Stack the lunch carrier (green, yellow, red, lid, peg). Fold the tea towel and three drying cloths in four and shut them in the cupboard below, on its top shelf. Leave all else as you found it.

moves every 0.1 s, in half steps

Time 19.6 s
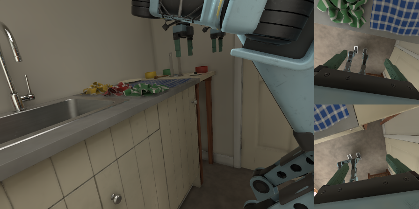C515 R594499513500600501559499581110e670448505 L534500454500600500560500580110e498456386

hold
R500494500 L500494500e500504504
R500482500e502476494 L500480500e498508506
R501466498502500501500e502454490 L500466500502500501500e501502507
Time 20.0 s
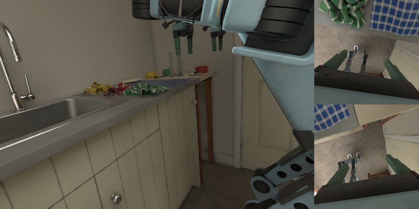C515 R594496513500600501559499581110e670446505 L534497454500600500560500580110e498457387

R501452498e504442486 L501452498e506490507
R503444499501500503500e504440486 L503444499501500503500e510484507
R502448501e503440488 L503448499e511478505
R500452500e500438489 L502452501e512470498
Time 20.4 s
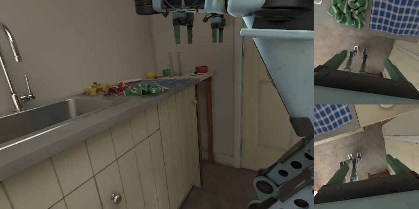C515 R594484513498600502559500581110e671433502 L534485454499600501560500580110e499453388

R500456500e500440489 L500456500e514470497
R500458500e500442489 L500460500e515470496
R500458500e500442489 L501460498e517472496
R502462501e498442488 L500462500e518476494
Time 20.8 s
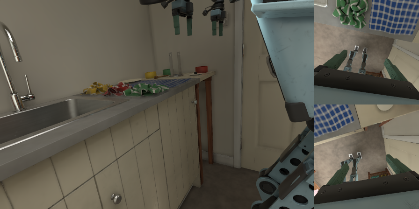C515 R594475513498600502559500581110e671420499 L534477453499600501560500580110e503447387

R500466500e497442488 L497468501e522480494
R497480501501500498500e491444490 L497480501498500499500e525488493
R497496503499500497500e486464496 L497498501499500497500e519506497
R498508504 L497510503499500497500e508516501
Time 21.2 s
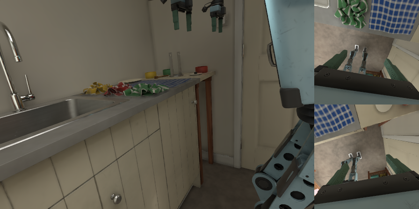C515 R594471513500600501559499581110e669409497 L534473454500600500560500580110e508444386

R499508502498500499500 Le500514504
hold
hold
hold
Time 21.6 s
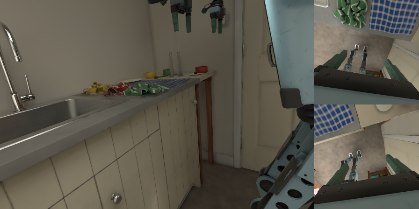C515 R594471513500600501559500581110e669409498 L534473454500600500560500580110e508446387

B504499501
B514496503
B528492506
B541488509
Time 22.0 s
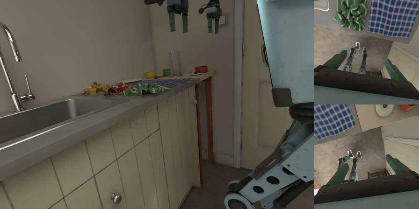C515 R588471519499600501558499581110e664409503 L528472459500600500559500581110e504446391

B550486511
B556485512
B557484512
B555484512
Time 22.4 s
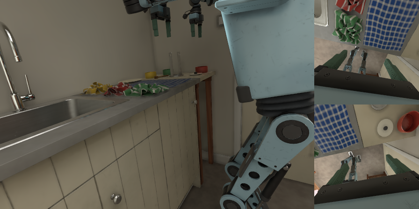C515 R566471539500600501555499583110e645409524 L509473476500600500556500583110e488446406

B549486511
B540489508
B528493506
B514496503
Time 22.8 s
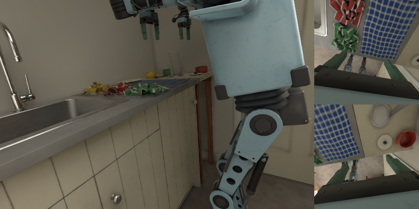C515 R552472551500600500553500585110e629409540 L496473487501600500554500584110e476446418

hold
hold
B500500500
B503499501
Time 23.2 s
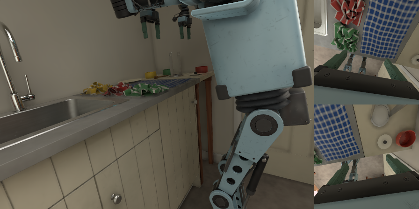C515 R553471550500600501553499585110e628409540 L497472487500600500554500584110e476446418

B505499501
B506499501
B506499501
B506498501
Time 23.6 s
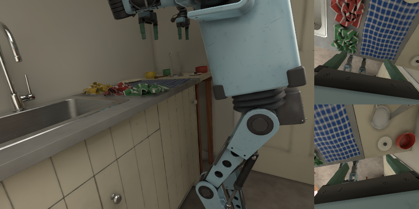C515 R550471552500600501553499585110e626409542 L494473488500600500554500584110e474446419

B506498502
B507498502
B508497502
B509497502
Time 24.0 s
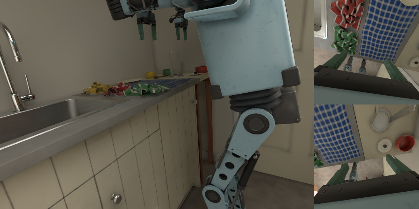C515 R547471555500600501552499585110e624409545 L492473491500600500553500585110e472446421

B509498502
B509498502
B510497502
B510497502
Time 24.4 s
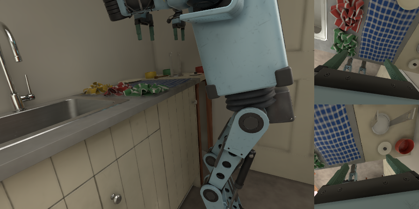C515 R544471557500600501552499586110e620409548 L489473493500600500553500585110e469446424

B510497502
B510497502
B510497502
B510497502
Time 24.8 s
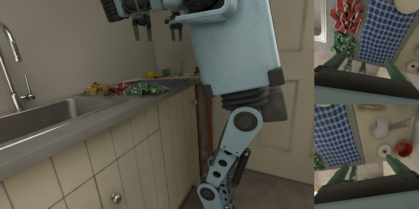C515 R539471561500600501551499586110e616409552 L485473496500600500552500585110e466446427

B510497502
B510497502
B510497502
B510497502
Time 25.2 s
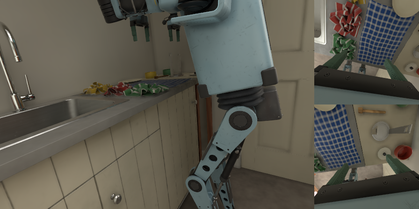C515 R535471564500600501551499586110e612409556 L482473499500600500551500586110e463446429

B509498502
B508498502
B507498502
B507498502
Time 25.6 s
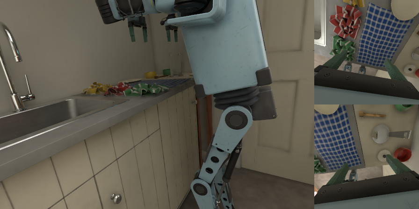C515 R532471567500600501550499587110e609409559 L479473501500600500551500586110e460446431

B507498501
B506498501
B505499501
B504499501
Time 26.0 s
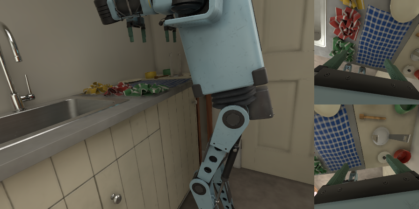C515 R530471568500600501550500587110e606409561 L477473503500600500551500586110e458446433

B503499501
hold
B501500500
hold
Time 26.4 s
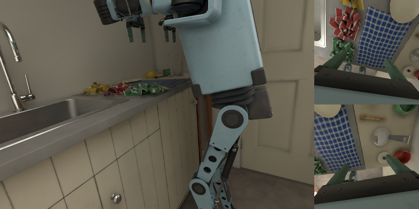C515 R529471569500600501550500587110e606409562 L476473503500600500551500586110e458446433

hold
hold
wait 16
R499500506500498500500
R499502517500494500490
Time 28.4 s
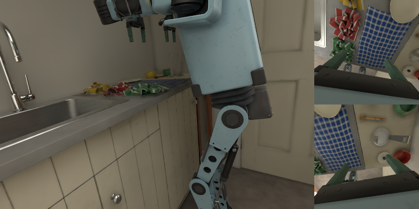C515 R529471569500600501549499587110e606409562 L476473503500600500551500586110e458446434

R498504540500488500500
R498508560500482500484
R496508575500476500500
R495508583500474500490
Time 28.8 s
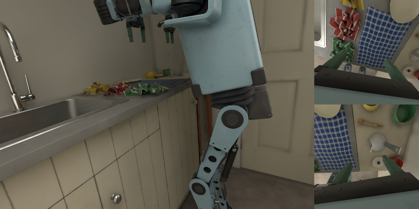C515 R528472579500600500540500592090e604413564 L476473503500600500551500586110e457446433

R494508585500474500500
R496510585501474498490
R497512584501474498500
R497514579502474501494
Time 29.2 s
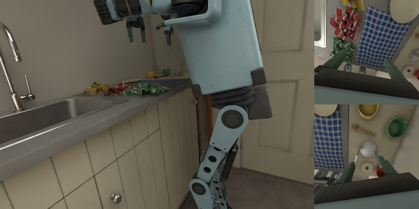C515 R527474597500600499521500598070e597416567 L476473503500600500551500586110e457446433

R496524575502476501500
R497532568502478501493
R499538565502478501500
R497542562502478501494
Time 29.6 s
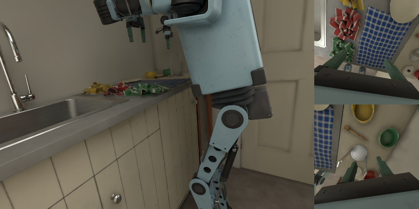C515 R526481615500600500501500600057e589421570 L476473503500600500551500586110e458446433

R498542560501480498500
R498542560501480498494
R497544558502482501500
R498544549502484501500
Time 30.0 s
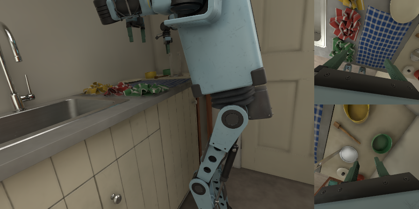C515 R526489627501600499488501599045e578429573 L476473503500600500551500586110e458446433

R500548535502488501500
R498550521
R500552511500498500500
R499552506
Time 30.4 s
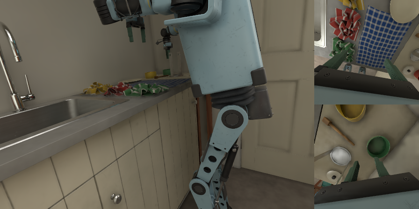C515 R525501633500600500480500598045e573436574 L476473503500600500551500586110e458446433

R498554504
R498554504
R499550502
R499542502
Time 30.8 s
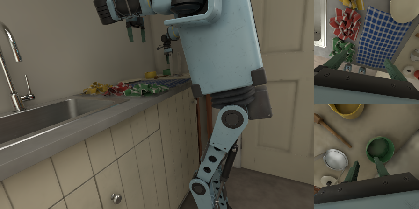C515 R525512634500600499480501598045e571442575 L476473503500600500551500586110e457446433

R499528502
R499516502
R500506500
hold
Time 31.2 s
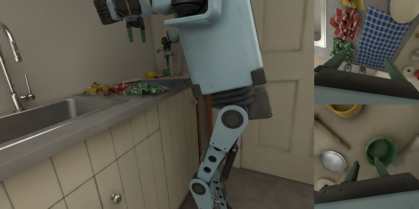C515 R525517634500600499480500598045e570445575 L476473503500600500551500586110e458446433

hold
hold
R500504500
R500508500500500500495
R500518500
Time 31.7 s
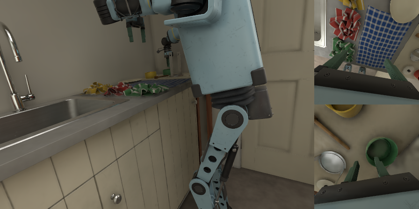C515 R525518634500600500480500598040e570445575 L476473503500600500551500586110e458446433

R498528499500500500490
R499538497
R498540499502500501495
R500538500e486510498
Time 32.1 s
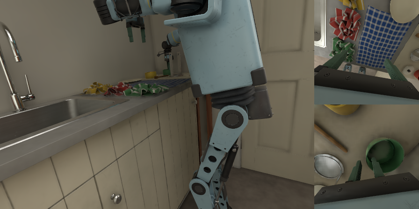C515 R525527634500600500481500598030e569449575 L476473503500600500551500586110e457446433

R500532500e476504494
R500520500e480500496
R500510500e488500497
R500504500e494500499
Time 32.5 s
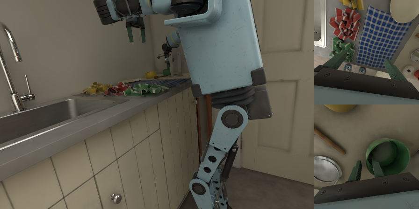C515 R525530634500600500481500598030e565449574 L476473503500600500551500586110e458446433

Re498500499
hold
hold
R500500500500500500470
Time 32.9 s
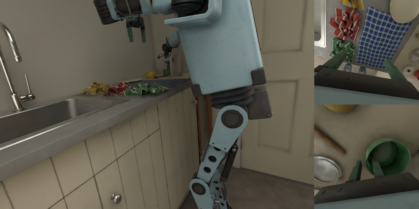C515 R525531634500600500481500598029e565449574 L476473503500600500551500586110e458446433

hold
hold
hold
hold
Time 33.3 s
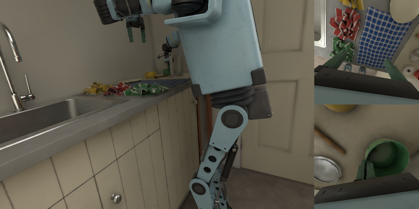C515 R525531634500600500481500598003e565449574 L476473503500600500551500586110e458446433

hold
R500496500
R500492500
R501484498
R501476498
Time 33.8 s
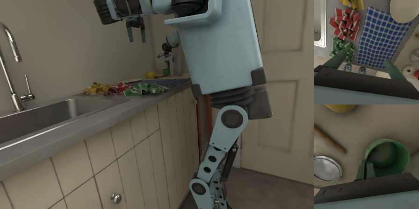C515 R525529634500600500481500598003e566448574 L476473503500600500551500586110e458446433

R501464498500498500500
R502456496
R502442494501496498500
R503432493501494498500
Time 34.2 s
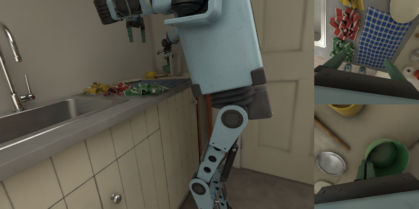C515 R525519633500600500479500598003e568441574 L476473503500600500551500586110e458446433

R504424491500492500500
R504420491500490500500
R504418491500490500500
R502418490500492500500
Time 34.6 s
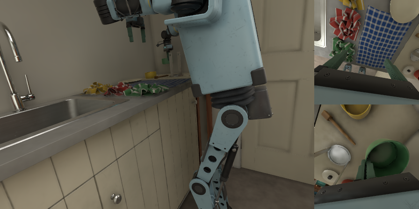C515 R526502631500600500472500596003e573431573 L476473503500600500551500586110e458446433

R504418491500492500500
R504420491498490499500
R505424487498490499500e510464487
R508434477500488500500e521458487
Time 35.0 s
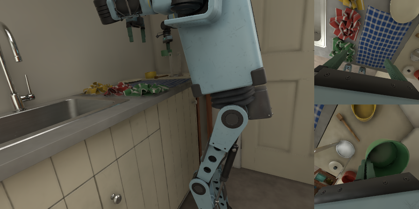C515 R527485629500600500465500594003e576423570 L476473503500600500551500586110e458446433

R515456461500484500500e547458487
R524472445499480502500
R529490432500478500500
R531502426498476499500
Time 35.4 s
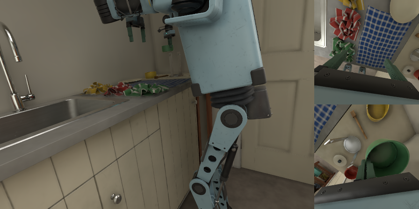C515 R532478618500600500452500588003e590415568 L476473503500600500551500586110e458445433

R530498426500476500500
R530496426500476500500
R532496425497474501500e567502485
R531498426497476501500
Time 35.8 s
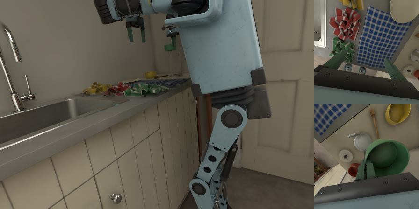C515 R539478602500600500437500577003e606414565 L476473503500600500551500586110e458446433

R529500432498478499500
R525494441500480500500
R517498460500486500500
R509500478
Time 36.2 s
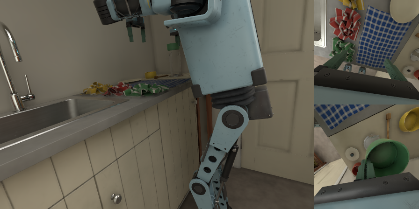C515 R545478589500600500426500568003e617417563 L476473503500600500551500586110e457446434

R504500491498498499500
hold
hold
hold
hold
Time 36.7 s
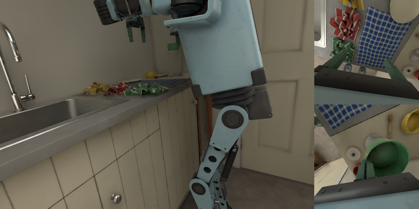C515 R545478588500600499426501567003e617418563 L476473503500600500551500586110e457446434

R500504500
R500508500
R500510500
R500510500
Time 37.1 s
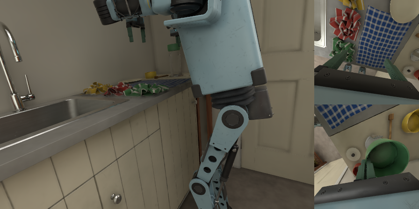C515 R545480588500600500426501567003e617418563 L476473503500600500551500586110e457446434

R500512500
R500510500
R500510500
R500510500
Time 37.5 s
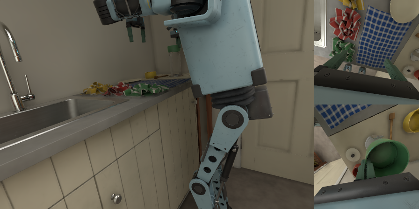C515 R545482588500600499426501567003e617419564 L476473503500600500551500586110e457446434

R500510500
R500510500
R501512498
R501512498
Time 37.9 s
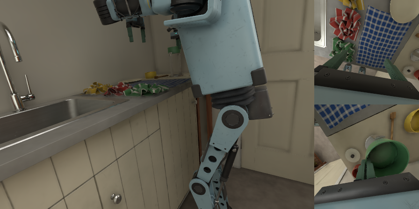C515 R545485588500600500426501567003e618420564 L476473503500600500551500586110e457446434

R500510500
R500508500
R500506500
hold
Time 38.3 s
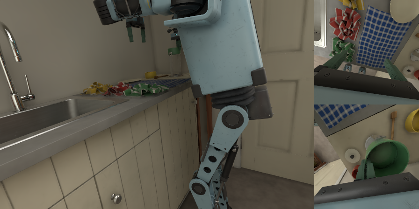C515 R545487588500600499426501567003e618421565 L476473503500600500551500586110e457446434

hold
hold
R500504500
R500510500
R500526500
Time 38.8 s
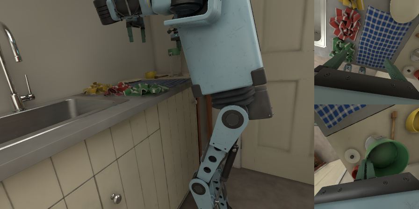C515 R545488588500600500426500567003e618422565 L476473503500600500551500586110e457446434

R500540500e498508506
R500550500
R500554500502500501500
R501560498
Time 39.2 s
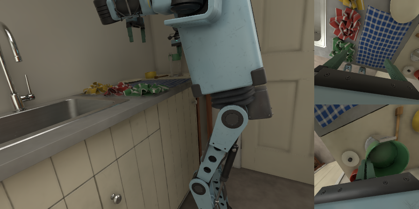C515 R545500588500600500426500567003e617425567 L476473503500600500551500586110e458446433

R500558500
R500556500
R500556500
R501558498
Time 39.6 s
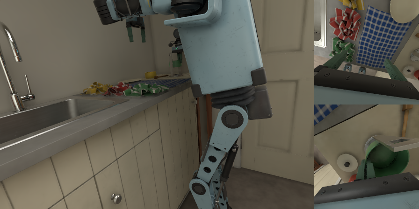C515 R545511588500600500426500567003e615430569 L476473503500600500551500586110e458446433

R500558500
R500552500
R500544500
R500530500
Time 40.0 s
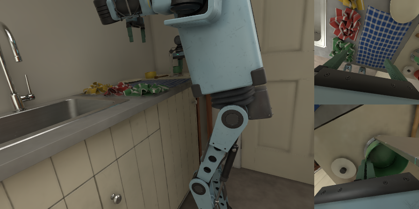C515 R545524588500600500426500567003e612434571 L476473503500600500551500586110e458446433

R500516500
hold
hold
hold
R500502500
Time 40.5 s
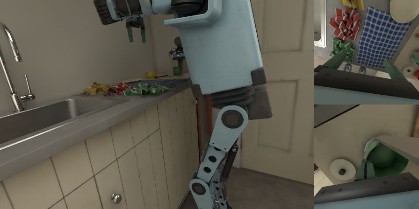C515 R545525588500600500426500567003e612435571 L476473503500600500551500586110e458446433

R498504499
R497506501
R499506502
R499506502
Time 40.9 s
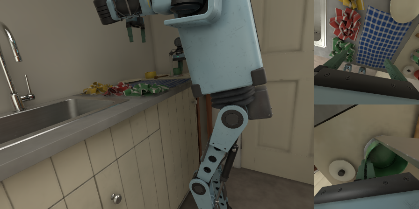C515 R545526588500600500426500567003e611435572 L476473503500600500551500586110e458446433

R500506500
R500504500
R498504499
R498504499
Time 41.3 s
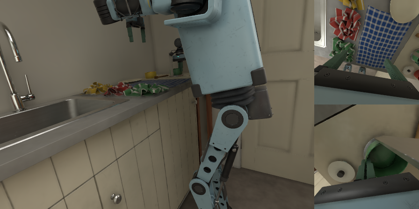C515 R545528588500600500426500567003e610435572 L476473503500600500551500586110e458446433

R500504500
R502504501
R500504500
R500506500
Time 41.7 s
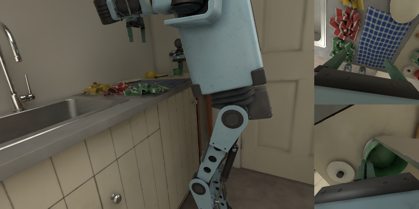C515 R545528588500600501426500567003e610435572 L476473503500600500551500586110e458446433

R500500500500500500500
hold
hold
hold
hold
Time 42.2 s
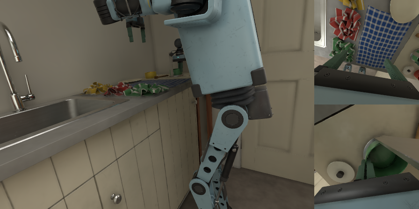C515 R545528588500600501426500567003e610435572 L476473503500600500551500586110e458446433

hold
R500500500498500499527
hold
hold
